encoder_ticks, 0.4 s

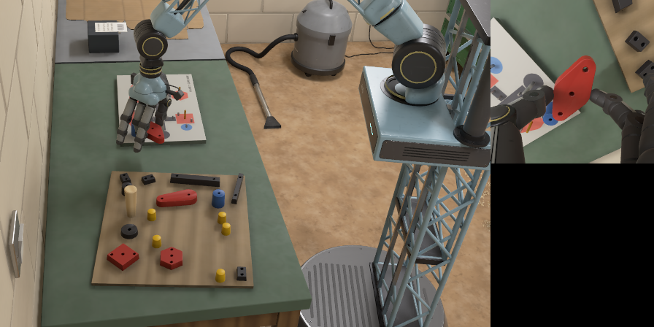R joints 13 48 18 96 -22 40 -45, 767 2 962, 0 -1 -100, 47 88 -1, 49, tips 0 -38 176, 30 104 172, 0 35 178, -30 103 172. Torso joints 619. Base. Camera 540 1535 2031, -3 -79 -61, -100 -3 9
2193,2590,2258,3138,1801,2507,1537,49,0,-38,176,30,104,172,0,35,178,-30,103,172,619,0,0,2048

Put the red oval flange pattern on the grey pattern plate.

2241,2629,2220,3038,1850,2550,1586,34,0,-34,175,30,104,172,0,27,176,-30,103,172,619,0,0,2048
